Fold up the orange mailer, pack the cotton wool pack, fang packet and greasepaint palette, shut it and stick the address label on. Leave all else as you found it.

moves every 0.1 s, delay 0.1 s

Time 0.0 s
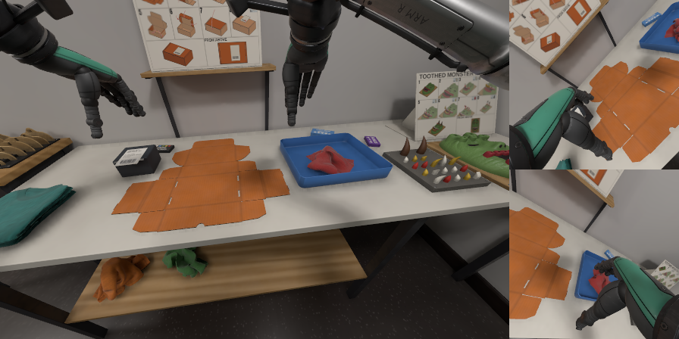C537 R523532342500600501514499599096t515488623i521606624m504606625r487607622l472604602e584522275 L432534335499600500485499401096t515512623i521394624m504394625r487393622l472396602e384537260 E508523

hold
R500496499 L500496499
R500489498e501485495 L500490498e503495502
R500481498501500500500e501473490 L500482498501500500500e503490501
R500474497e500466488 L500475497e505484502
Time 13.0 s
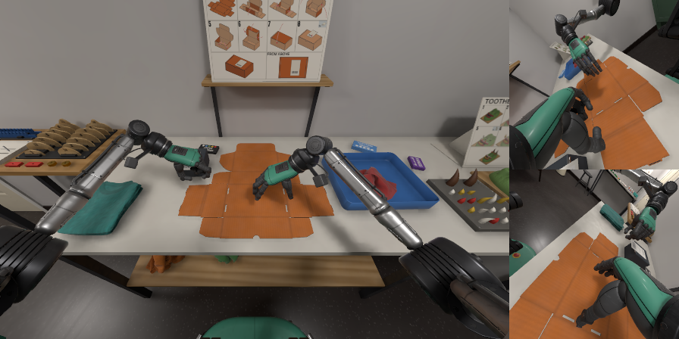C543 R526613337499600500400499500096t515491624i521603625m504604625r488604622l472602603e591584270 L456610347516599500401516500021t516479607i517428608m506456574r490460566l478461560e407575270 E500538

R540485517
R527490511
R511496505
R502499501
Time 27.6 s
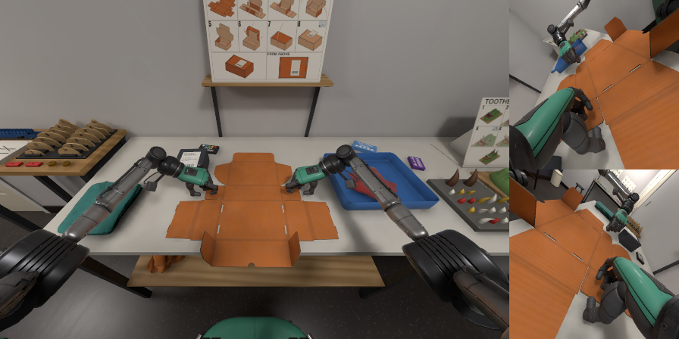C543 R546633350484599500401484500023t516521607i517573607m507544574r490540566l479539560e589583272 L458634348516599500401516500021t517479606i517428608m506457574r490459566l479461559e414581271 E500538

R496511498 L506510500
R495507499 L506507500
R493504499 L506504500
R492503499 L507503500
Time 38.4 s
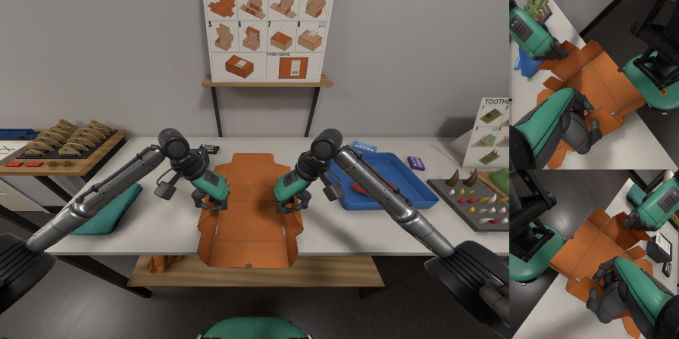C543 R530605316532595499405532501000t518536606i521550607m507546562r490543556l478542551e595584268 L474606315469595500405469500000t518465606i519449607m506454562r490457556l478458551e405577268 E500538

R489497500t500503498i500498499 L511498500t501497498i501502499
R496499500t500499500i500500499 Lt500501500i500499500
Rt500499500i500501500 Lt500502500
R500500500t500498500i500502500 Lt500502500i500498500
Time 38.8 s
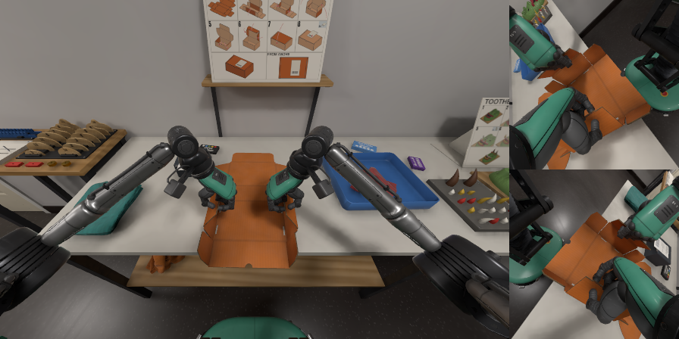C543 R527604315531595499405531501000t518534607i521551607m507545563r490543556l478542551e593584269 L477606315469595500405469501000t518466606i519448608m506455562r490457556l478458551e407577269 E500538

Rt500497500i500503500 Lt500503500i499498500
Rt500494501i500507500m500500502r500499501l500499501 Lt500505500i499493500m500500502r500501501l500501501
Rt499489500i498513500m500499506r500499502 Lt499511500i498487500m500501506r500501502
Rt499489500r500498506l501498505 Lt499511500m500500505r500502506l501502505
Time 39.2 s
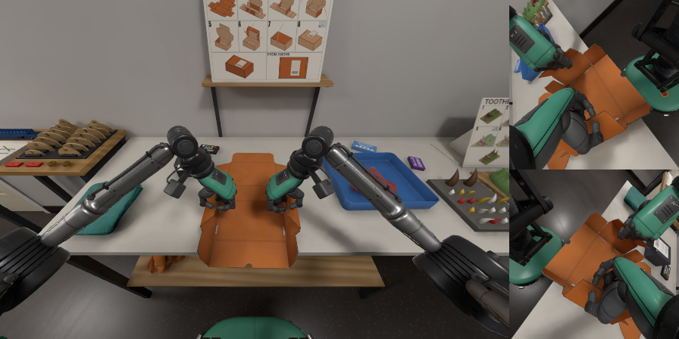C543 R527604316531595499405531501009t518527607i520559607m507545565r490542557l478541551e593584269 L477606315469595500405469501009t518473607i518441608m507455565r490457557l478459552e407577269 E500538

Rt499492500m500500506r500499504l501499504 Lm500500506r500501504l501501503
R502500500t499496498i499503500m500500506l501498504 L499500500t499504499i500497500m500500506r500502506l500501503
R510500500i499502500r501498503l501499503 L490500500500500499500r500501505l500501504
R520500499500500502500t498497498i498504500r501498503 L480500500500500498500t499503499i500496500m500501503
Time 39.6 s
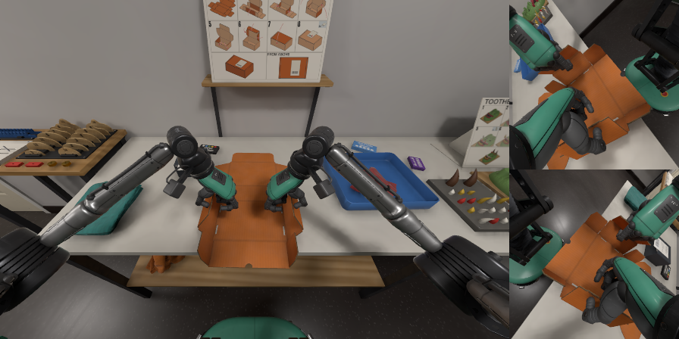C543 R529605316531595499405531501021t517519606i518566607m507544573r490540562l479539556e594583268 L476606315470595500405470501021t517481606i518434608m507456572r490460564l478461556e406577268 E500538

R524500499500500505500r500499503 L475500500500500495500i499496500m500501502l501500503
R525499499501500508500t499497500i499505500m500500501l500500502 L475499499500500492500t499504500i499495500r500500501
R523496500500500510500t500499500r500501501 L477496499500500490500t500501500
R521491500500500510500r500501501 L479492500500500490500l500500501
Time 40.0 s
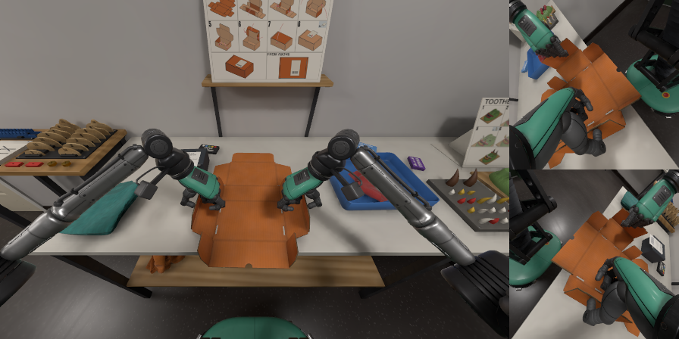C543 R539604315521598500402521501025t516517606i517572607m507544574r490539565l479538559e603583260 L466605315480598500402480501026t516483607i517428608m507457574r490460566l479461559e397575260 E500538

R516486500500500509500t501501500r500501501 L483486501500500490500t500499500i500499500
R512483500500500508500 L488482500499500492500
R505480500499500505500t501502500r500500501 L495480500499500495500t500499500
R500481500t500503500 L500481500t500497500
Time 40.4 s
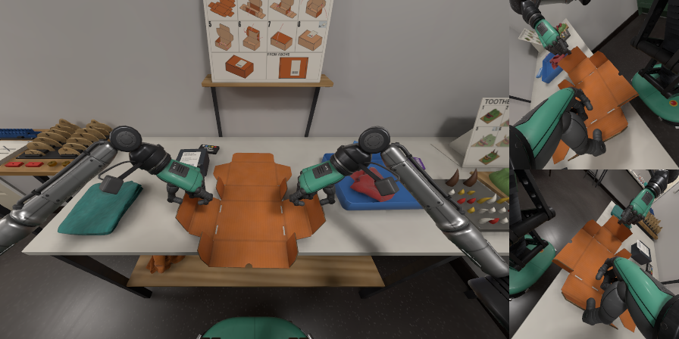C543 R543597315509600500400509501025t517519606i517572607m507544574r490540566l479539559e607581257 L461598315492600500400492501025t516482607i517427608m507457574r490460566l479461560e393572256 E500538

R498488500 L502488500t501497500
R499496500500500500500
R500499500
Lt500499500
L500499500
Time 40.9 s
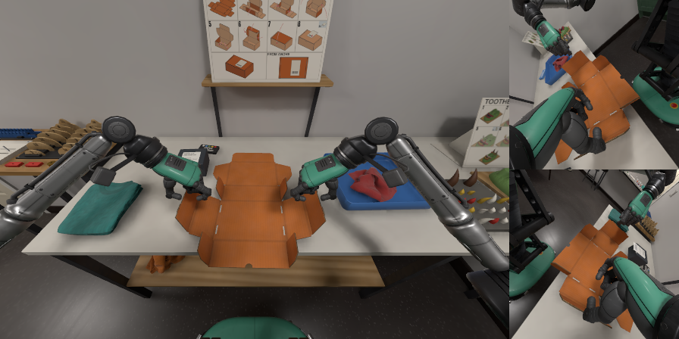C543 R543594315509600500400509501022t516521606i517572607m507544574r490540566l479538559e607581259 L461595315492600499400492501022t517479607i517427608m507457574r490460566l479461560e393572257 E500538

Lt500501504i500496506m499500504r500500501
Lt502510513i500486514m499496521r500501514l501501504
Lt500521517i501475516m498473543r498490539l501500525
Lt498528512i503473509m498448545r496454553l497477546
Lt498523503i505483502m499448527r496436539l492442539
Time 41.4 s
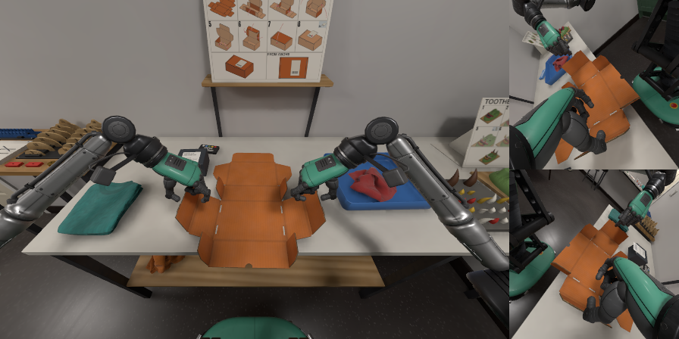C543 R543594315509600500400509501022t516521606i517572607m507544574r490540566l479538559e607581259 L461595315492600499400492501054t518494623i517406625m504444609r489458595l480464576e393572257 E500538

Lt499513499m500466507r499452516l492441518
Lt499505499i502499500m500483500r501473500l495461497
Lm500491500r501489498l500483494
hold
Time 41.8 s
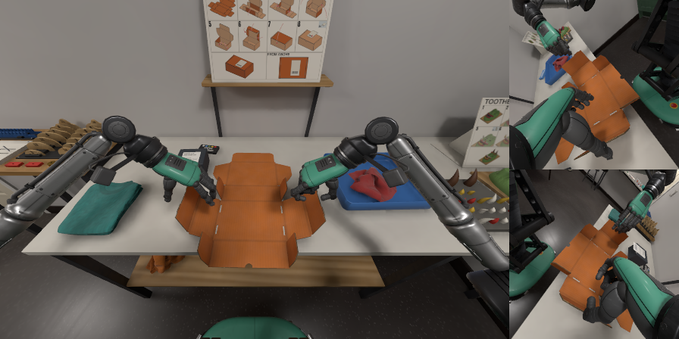C543 R543594315509600500400509501022t516521606i517572607m507544574r490540566l479538559e607581259 L461595315492600499400492501096t515512623i521394624m504397626r487397623l471402605e393572257 E500538

Rt501499503i500503505m499499503
Rt502491512i500513514m499500518r500498510l500500502 Ll500498499
Rt500480517i501525517m498519540r498508536l501500524 Ll500499500
Rt498473513i503526510m498550545r496541554l497521545
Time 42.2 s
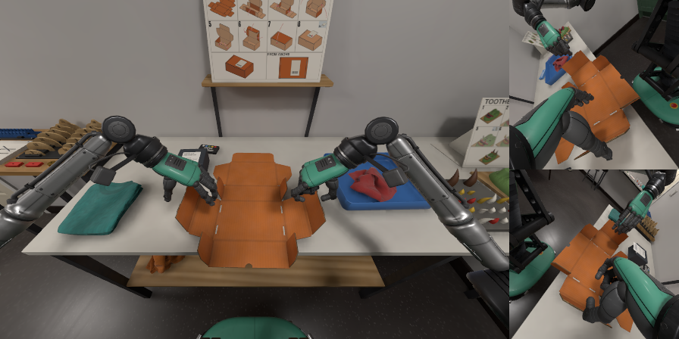C543 R543594315509600500400509501031t518516615i516582619m506542586r490538572l479538561e607581259 L461595315492600499400492501096t515512623i521394624m504394626r487393621l472395602e393572257 E500538

Rt499476505i505515503m499559531r497559544l491555542
Rt500487500m500544510r498552519l492559520
Rt499495499i502503499r501526501l496544498
Rt498498499m500506499r501515497l501517495
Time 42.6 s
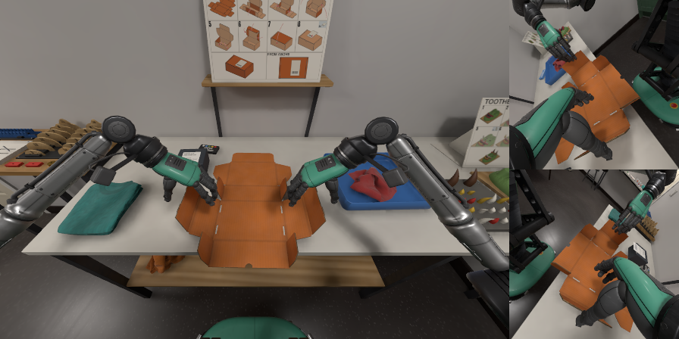C543 R543594315509600500400509501096t517489624i521603625m504603626r487596624l471592608e607581259 L461595315492600499400492501096t515512623i521394624m504394626r487393621l472397603e393572257 E500538

Ri500503499m500502500
R493499495502500500500t499509501i500492501m500494500r500497499l501493503 L510500503500500499500t500498501i500502501m500502500r500503500l499500500
R480497486506500499500t500515501i500485501m500488500r500488500 L527501509500500498500
R475504475509500499500t500516501i500485501m500488500r500488500l500493503 L543503514501500496500
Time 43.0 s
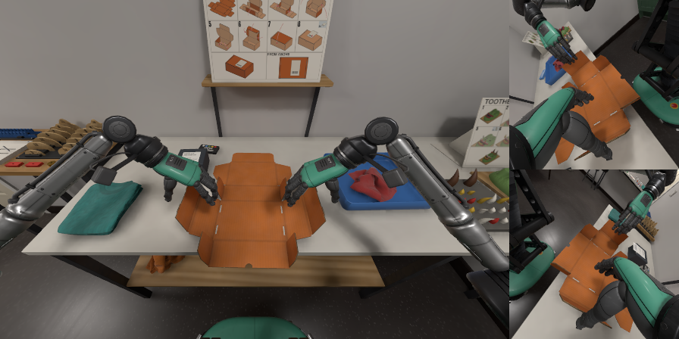C543 R541594314509600502400509501093t515493624i521600625m504602625r488601622l473598606e606581258 L464595316493600499400493501096t515511623i521396625m504395626r487395621l472398603e397573260 E500538

R480519465510500499500t500513500i500488500m500488500r500488500l500494503 L553505517501500495500
R488529461510500500500t500513500i500488500m500488500r500488500l500489502 L554514514501500496500l500499499
R493529464509500500500t500514500i500488500m500488500r500488500l500485502 L548529508501500497500
R495524470508500500500t500513500i500488500m500488500r500488500l500487500 L537544502
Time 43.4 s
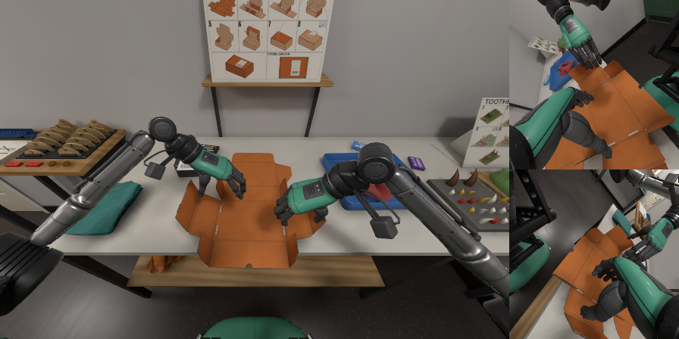C543 R533602300511598516401510503058t515511624i521582625m504586625r488585622l473586609e612584243 L486600322498600500400498501096t515510624i521396625m504396626r487396621l472400604e410580269 E500538

R495519477506500500500i500495500m500488500r500489500l500491500e509500471 L525555498
R496512485504500500500t500502500i500495500m500495500r500495500l500496500 L515557497
R498505494t500502500i500497500m500495500r500496500l500497500 L509553498
Rm500499500l500499500 L505543499
